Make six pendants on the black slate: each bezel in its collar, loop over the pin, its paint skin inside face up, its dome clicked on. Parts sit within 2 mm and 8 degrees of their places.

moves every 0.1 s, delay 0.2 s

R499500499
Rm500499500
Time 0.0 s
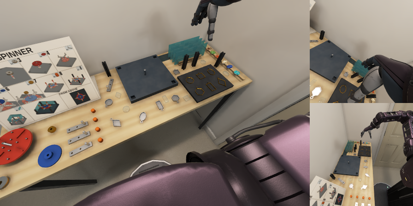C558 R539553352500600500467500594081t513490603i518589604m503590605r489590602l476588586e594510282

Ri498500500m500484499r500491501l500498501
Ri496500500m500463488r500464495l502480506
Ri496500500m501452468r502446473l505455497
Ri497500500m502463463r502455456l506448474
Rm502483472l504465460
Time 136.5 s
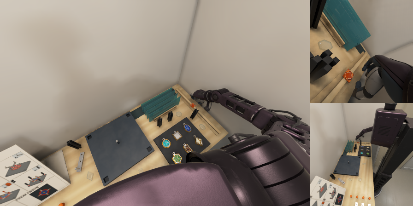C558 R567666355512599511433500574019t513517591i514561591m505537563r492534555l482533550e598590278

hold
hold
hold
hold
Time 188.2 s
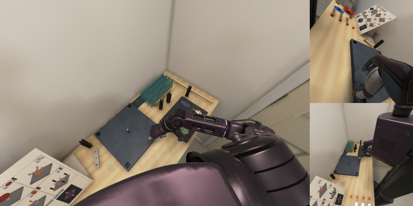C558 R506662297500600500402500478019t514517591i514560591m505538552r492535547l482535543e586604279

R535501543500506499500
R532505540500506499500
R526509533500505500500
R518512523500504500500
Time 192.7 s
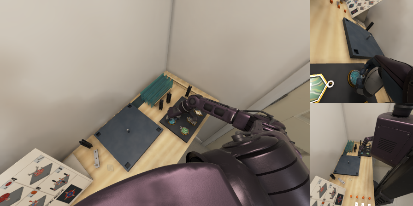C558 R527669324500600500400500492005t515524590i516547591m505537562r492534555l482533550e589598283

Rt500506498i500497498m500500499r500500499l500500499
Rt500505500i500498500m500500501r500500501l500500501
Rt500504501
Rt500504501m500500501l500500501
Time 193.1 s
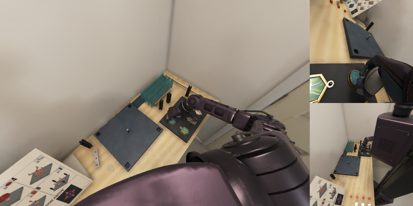C558 R527669324500600500400500492001t515526589i516543590m505537562r492534555l482533549e589598283

Rt500505500
R499501500t500505500
R499504500t500505500
R499506500t500505500
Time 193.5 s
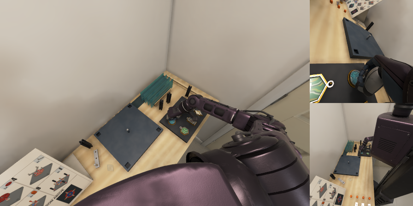C558 R527669324500600500400500492000t515531590i516542591m505536563r492534556l482533551e589598283

R499505499t500501499i500499499
R499504499t501503498i501496498m500500499r500500498l500500499
Rt501506496i501493496m500500497l501500498
Rt501508496i501492496r500500497
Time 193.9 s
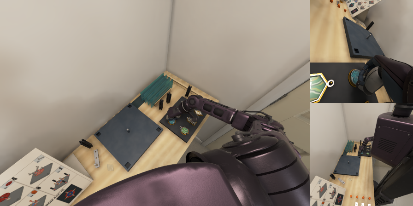C558 R527670324500600500400500492000t514533591i516543591m505536563r492534556l482533551e589599284

Rm500500497l501500498
Rm500500497r500500498l501500498
Rt501510495i500491495r500500498l500500498
R499506499t503517490i502485489m500500497r500500498l500500498
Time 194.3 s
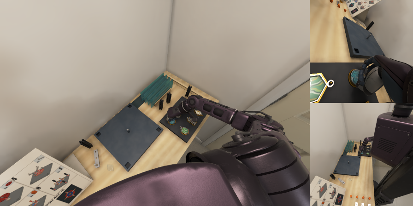C558 R527670324500600500400500492000t514534589i518541590m505537560r492534553l483533549e589599283

R500510499t504521485i503481484r500500498l500500498
R500513499t505522484i504481483m500500497r499500498
R500516500r499500498l500500498
R500516500m500500498r500500498l500501498
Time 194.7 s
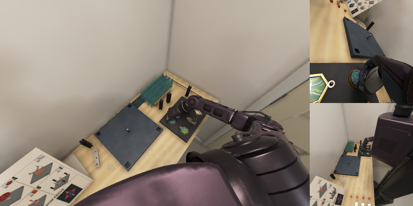C558 R526670325499600500400499492000t514534589i517541590m505537556r492534551l483533546e588599284

Rt505522485m500501498r500501498
hold
Rl500501499
Rr500501499
R500511499
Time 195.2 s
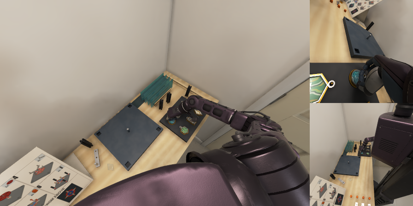C558 R526671325499600500400499492000t514533589i517541590m505538553r492535548l482534544e588600285

R500504499l500501499
R500497500r500501499
R500491500
R499489499t506522483
Rt505520485i504483484
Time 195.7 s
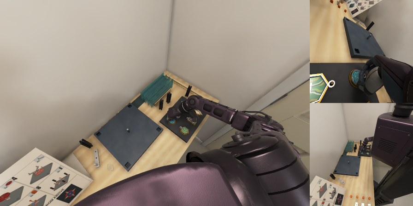C558 R527670324500600500400500492000t513534590i517541591m505538553r492535547l482535543e589599283

Rt505519486i504483485r499500501l500500501
Rt505520486
Rm500500501
hold
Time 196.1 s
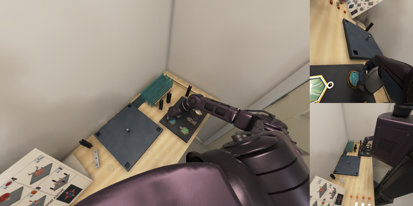C558 R527667323500600500400500492000t513535590i516541591m505538553r491536547l481535543e590597283

Rt504515490i503486489m500501500
Rt504513492i503488493m500500499
Rt503502505i499503508m500499502
Rt499480515i497530516m500499504r500500501l500500501
Rt499460513i497545512m500500505r501498505l501498503
Rt496457506i498543503m500500504r501497505l501498505
Rt500471499i499535498m500500505r500499506l500499503
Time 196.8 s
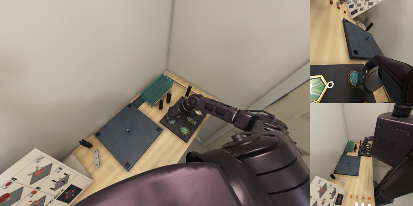C558 R527667323500600500400500492000t514532597i515547601m505537555r491536548l481535543e590597283

Rt501486497i500512497m500500504r500500504l500500501
Ri500503499m500500504l500500501
Rm500500502
R500499500t500505501i500496501l501499503
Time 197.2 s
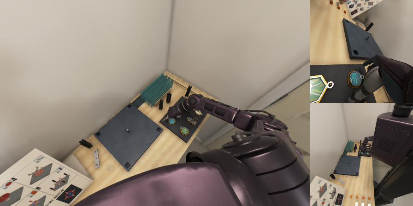C558 R527667323500600500400500492059t512491604i513589604m505537561r492534554l482533547e590597283

R504494503500506500500t500512502i500487502
R510489507499514500500t500514501
R517488512498523500500t500513500i500486500
R522489515498529500500t500511500i500488500
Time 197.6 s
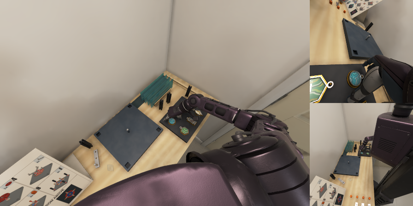C558 R527666324500600500400500494055t513494604i513585605m505537563r492534555l482533550e591597283

R525494517498533501500t500513500i500488500
R526497518498534501500t500506500i500493500
R526500518498534501500t501516498i501486498m500500499r500500499l500501499
R525500518498534501500t500502500i500495500m499500500r499500500l500501500
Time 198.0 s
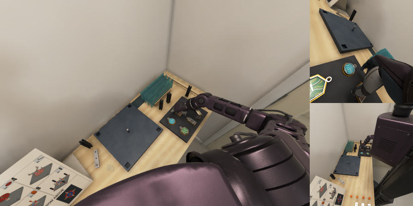C558 R535662330499600497405500531031t513509605i513569605m505537563r492534555l482532550e597591280

R525501517498534502500t499502500r499500500
R525500517498534502500t500506499i500494499r500499500
R525500517498534502500t502523494i503478493m500500497r500500498l500500498
R525500517499534502500t500504499i500496499m501500500r501500500l500499500
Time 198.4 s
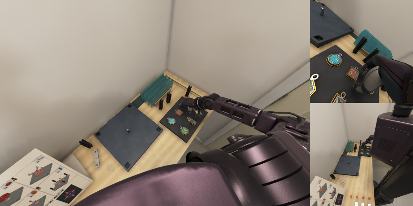C558 R546662337495600495429500571019t513517604i513560605m505537562r491534555l482533550e600588276

R526501518499535502500t499494501i498508502
R526501518499535502500i498515504r500500501l500500501
R525501517500534502500i498508502m500500501
R525501517500534502500
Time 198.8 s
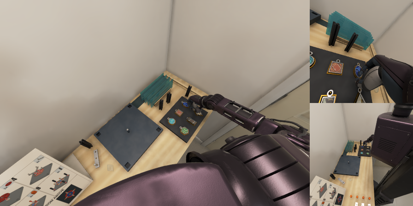C558 R556663344490599497469500595006t513526603i514552604m505537562r492534555l482533550e599593270

R525501517500534502500
R525502518500534502500
R523505517501533502500
R521509515501531501500
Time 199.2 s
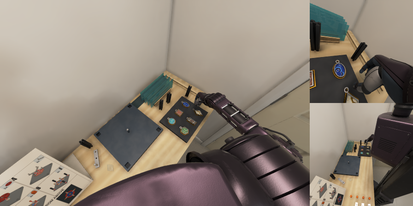C558 R567663352486599502515500599018t512518604i512561606m505537562r492534555l482533550e593603266

R516511512501525501500
R511512509500518501500
R505509505500510500500
hold
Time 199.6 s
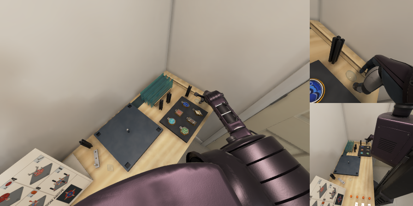C558 R576666358486599509554500584018t512518604i512561606m505537562r492534555l482533550e583611268

R499500500
hold
hold
R495504503500501500500
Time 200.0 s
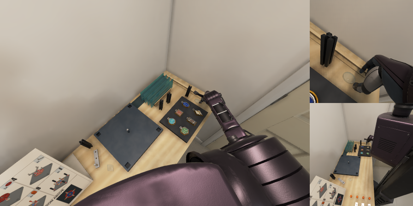C558 R578668359486599511561500579018t512518604i512561606m505537562r492534555l482533550e580613270

R492508506
R491511506500501500500
R492511505
R494510503
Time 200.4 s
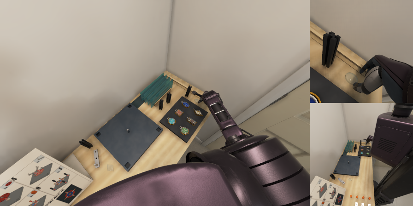C558 R577670361486599511562500578018t512518604i512561606m505537562r492534555l482533550e578614271

R495509502
hold
hold
hold
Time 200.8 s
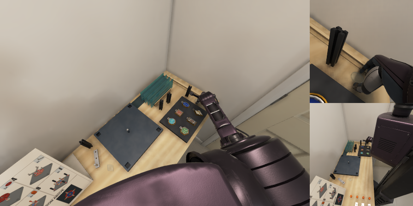C558 R574675362486598511562500578018t512518604i512561606m505537562r492534555l482533550e574615273

Rt500505501i500494500
hold
R499500500t500505500i500493500
Ri501496499
Rt501509497i502491497m500500499r500500499l501500499
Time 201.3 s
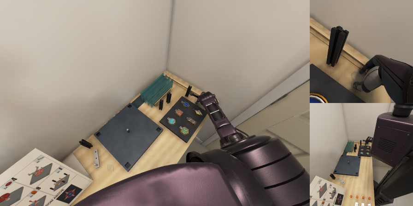C558 R574674362486598511562500578014t512520605i512558606m505537562r492534555l482533550e574615273

Rt501515496i502486496m500500497r500500497l501500498
Rt502517495i502485495
Rm500500497l500500498
Rm500500497r500500498l500500498
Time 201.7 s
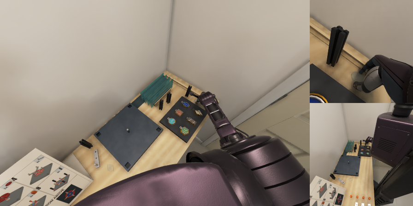C558 R574675362486598511562500578013t512521604i513556605m506537562r492534554l482533549e574615273

Rr500500498
Rm500500497r500500498l501500498
R499498499
R495489498m500500497r500500498l500501498
R489478495
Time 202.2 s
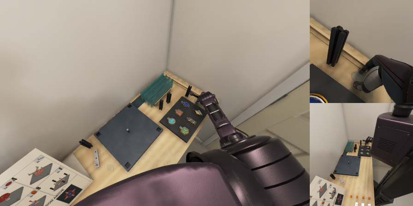C558 R574675362486598511562500578012t513521604i512556605m506537557r492533551l482533546e574615273

R476471490500501500500t501511497i502489497m500500498r500501498l500500498
R465470485500502500500t501510498i502491498m500501498l500501498
R458476482t501511497i502489497e492508490
R458485482500501500500t501513497i501488497r500501499e489508491
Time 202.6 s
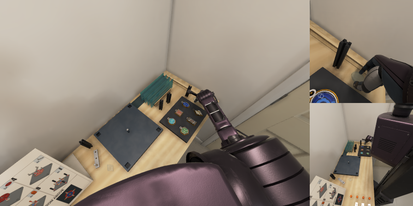C558 R568666360486598511563500578013t513521604i513556605m506537554r492534549l482534544e575616271

R467497487500501500500t501515496i501486496
R477505491t501516496i502485496
R488507496t501511497i502489497r500501499
R496503498t501507499i501493499
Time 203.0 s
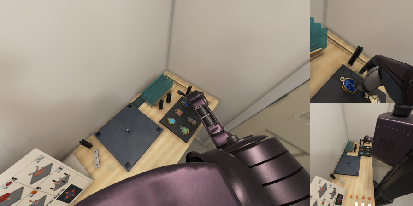C558 R554662354487598511565500576013t513521604i512556605m506538553r492535548l482535543e571619267

Ri501493498m500500501r500501500l500500501
hold
Rr500500501
R499504499
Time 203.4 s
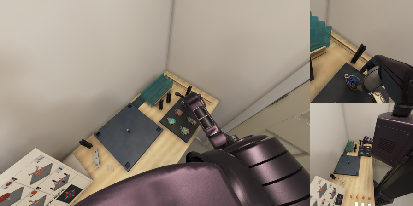C558 R552663353487598511564500576014t513521605i512557606m506538553r492536547l482535543e569620266

R500512498
R500516498
R500513498
R500508499
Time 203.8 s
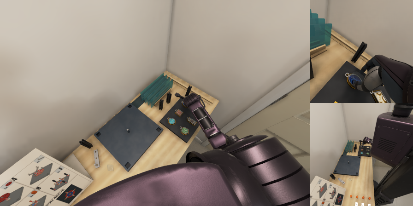C558 R552666352487598511564500576014t513521605i512557605m506538554r492536548l482535544e568621266

hold
Rt500504499i501496499
Rt499500500i500500501
Rt500498500i500502500
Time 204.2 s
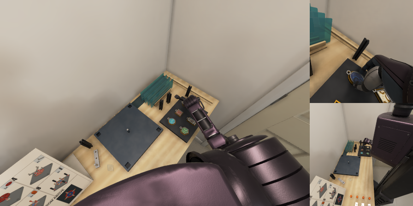C558 R553669352487598511564500576014t513521605i512557605m506538554r492536548l482535544e567621265

Rt500497500i500503500
hold
Rt500498500
R499500500m500499504r500500502l500500501
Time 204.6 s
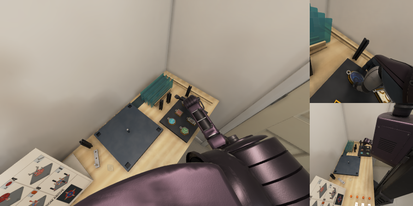C558 R553669352487598511564500576017t513519605i512559605m506538554r492536548l482535544e567621265

Rt500500499m500500505r500500503l501498503
R500495499t500501500m500500505r500499503l500499503
R501486497m500500505
R504482495r500498503l500500501
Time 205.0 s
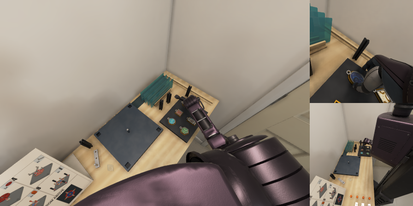C558 R553669352487598511564500576019t513518604i513560605m506537557r492536550l482534545e567621265

R506483494r500498503l500500501
R506488494l500500501
Rm499500501r500500503l501499503
hold
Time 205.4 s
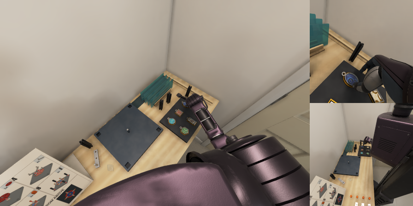C558 R555663351487598511564500576018t513518605i513560605m506537561r492533553l482534547e570620264

hold
hold
hold
R489499492500493500500t500499500
R478498484499486499500e510497490
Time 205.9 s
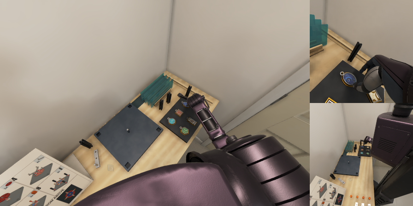C558 R555662350487598511564500576018t513518605i513560605m505537562r492533556l483533550e571620263

R465498474499478498500e514496486
R458498468499473498500e514495485
R454498465499470499500e513494486
R453498465499470499500e512494490
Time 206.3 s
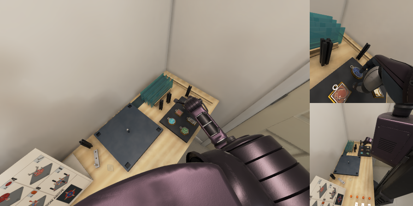C558 R546661343487599508547500589018t513518605i513560605m505537562r492533556l483533550e574619260

R452498464499470498500e510495494
R452498464499470498500e507496498
R452498465500470499500e504497501
R452498466500470499500e502498505
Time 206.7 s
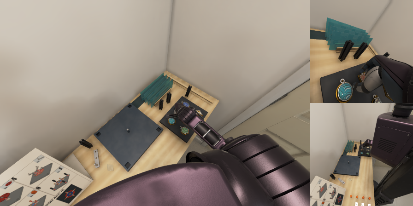C558 R527660328488599501507500600019t513518605i513560605m505537562r492533556l483533550e578617256

R452498465500469498500
R452498465500469498500
R452498465500470499500
R452498466501470499500
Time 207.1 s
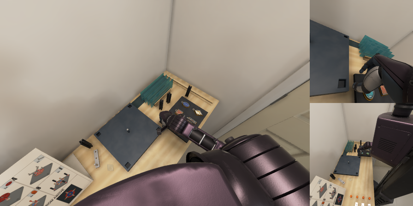C558 R509660314491600497466500594019t513518605i513560605m505537562r492533556l483533550e579617257

R452498465501470499500
R452498465501470499500
R452498465501470499500
R452498466501470499500
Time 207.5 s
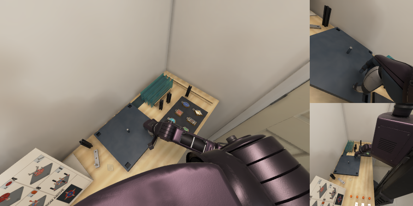C558 R490659300495600495431500572019t513518605i513560605m505537562r492533556l483533550e573619261

R452498466501470499500
R452497465502470499500
R451497464502469499500
R452498464501469500500
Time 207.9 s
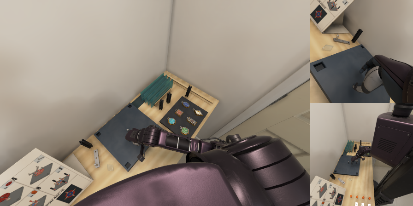C558 R472658286498600496408500538019t513518605i513560605m505537562r492533556l483533550e562623268

R452500465501470500500
R453502466502471500500
R458511470502474500500
R467521476501480501500
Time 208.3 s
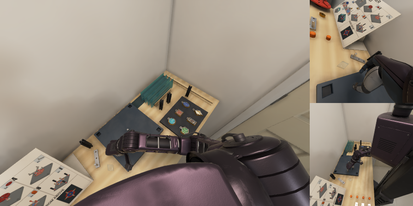C558 R453658272500600499400500497019t513518605i513560605m505537562r492533556l483533550e544624275

R480525485500488501500
R492523494
R499514499500499500500
R501506500
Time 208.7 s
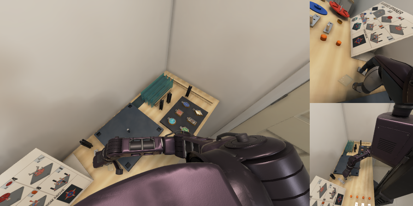C558 R442665263500600500404500472019t513518605i513560605m505537562r492533556l483533550e531624277

hold
hold
R499500500
R500501499
R503504497500499500500
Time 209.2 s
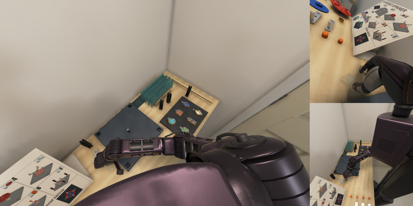C558 R442668263500600500404500472019t513518605i513560605m505537562r492533556l483533550e530624276

R506509494500497500500
R506511494500497500500
R504511495
R502510496
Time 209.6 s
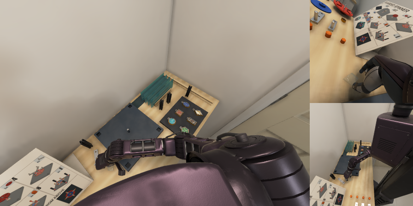C558 R444670262500600500405500470019t513518605i513560605m505537562r492533556l483533550e531624276

R501510496
hold
hold
R499500500
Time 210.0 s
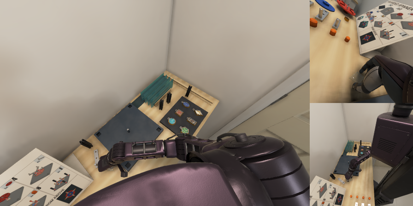C558 R445674260500600500405500469019t513518605i513560605m505537562r492533556l483533550e532624275

Rt500506500i500495500
hold
Rt500506500i500494500
Rt500503499i500496499
Rt500508498i501491498m500500499r500500498l500500499
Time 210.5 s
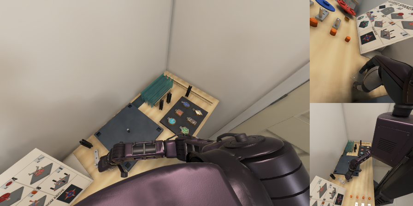C558 R445674260500600500405500469014t513521605i513558606m505537562r492533556l483533550e532625274

Rt501514496i502486496m500500497r500500497l500500498
Rt501516495i502485495
Rt501516495i502484495m500500497r500500497l501500498
Rm500500497l501500498
Rr500500498
Rm500500497r500500498l500500498
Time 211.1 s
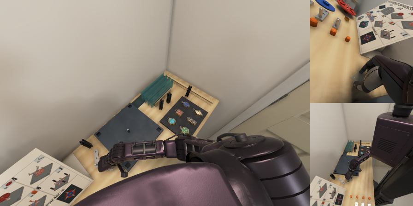C558 R445674260500600500405500469012t513522604i513556605m505537559r492533553l483533548e532625274

R500498500
R500488500m500500498r499500498l500500498
R501475501m500500498r499500498
R509462505
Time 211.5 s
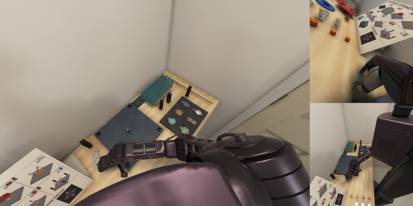C558 R445674260500600500405500469012t513522604i512556605m505537556r492533551l483533546e532625274

R519458512
R532467520m500501498r500501499l500501499
R542481526
R548493530
